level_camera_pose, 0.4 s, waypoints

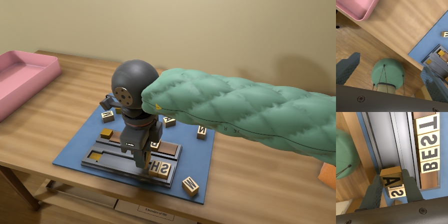R -55 427 324, 0 100 0, 26 0 96, 35. L -435 179 422, 0 100 0, 99 0 15, 110. Camera 1305, 1 66 75, 100 -1 0
R486607331500600500526500596035 L391545356500600500599500515110

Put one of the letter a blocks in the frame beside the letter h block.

R486613331500600500527500596025
